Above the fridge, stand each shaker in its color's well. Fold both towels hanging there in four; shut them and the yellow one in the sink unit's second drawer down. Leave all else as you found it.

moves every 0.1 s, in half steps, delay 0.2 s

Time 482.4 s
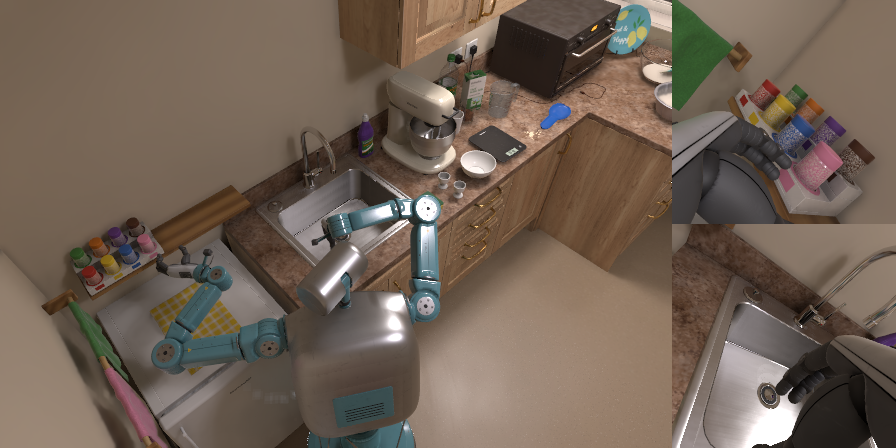C549 R474829520499600501474499597054t515514624i521582625m504585625e552789513 L338821507450506587587500550059t515490625i521416625m504416625e353833416

R501500503 L509498508497504501500
R502500504 L509498508
L510496507
R501498503e499500502 L503496499e500512500
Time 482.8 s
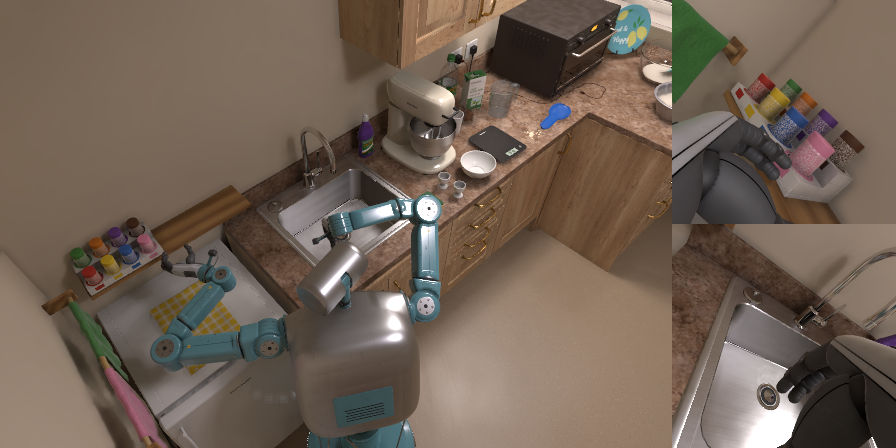C549 R474829520499600501474499596060t515509624i521584625m504585625e552789513 L341821509453505588588501547059t515490625i521416625m504416625e352830418

L495500492497500501500e504556500
R499498502500498500500 L503500502498502499500e505582515
R501500503 L520498520498506499500e504572534
R502500504 L524494522499508502500e505544532
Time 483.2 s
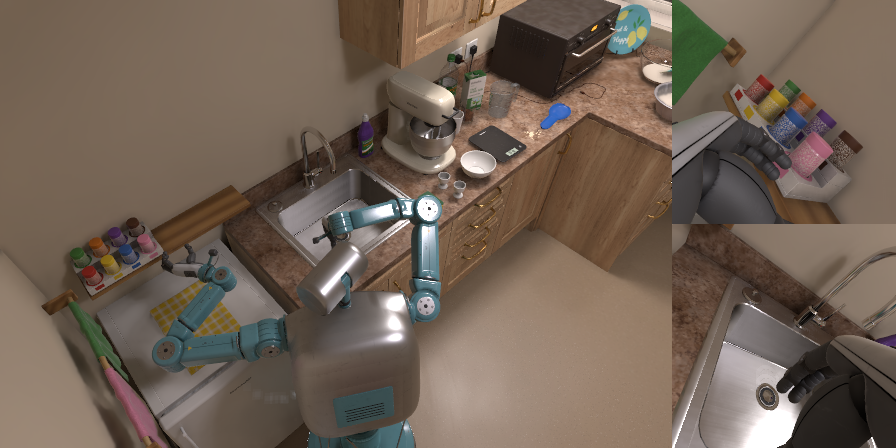C549 R475828521499600501474499596060t515509624i521584625m504585625e553789513 L341821508453506588588501547059t515490625i521416625m504416625e353834418

L517496514e502522518
R501498503 L515496510499504502500e504520519
R502496508500498500500 L533488526496510502500e510542547
R505496515500496500500 L554482545492516502500
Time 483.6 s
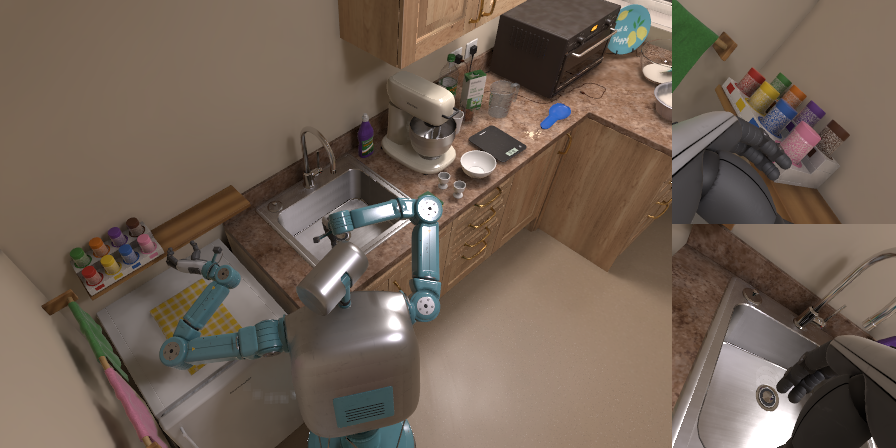C549 R475828521499600501473499596060t515509624i521584625m504585625e553790513 L346820512457507590590502543059t515490625i521416625m504416625e354844424

R505496518500496500500 L568478553492520502500
R506494516502496501500 L571476553492522502500
R505494515502494501500 L569476552492522502500
R505494515 L568476553491520503500
